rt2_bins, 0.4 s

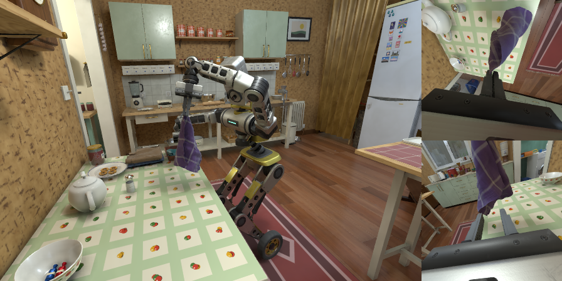R 436 39 923, 21 96 -19, 98 -21 -1, 36. L 489 199 1121, 34 25 -91, -88 43 -21, 2. Base. Camera 796 984 1268, -45 -84 -31, -87 48 -4

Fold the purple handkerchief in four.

0 131 138 130 132 127 137 171 131 130 128 128 129 73 254 128 128 128
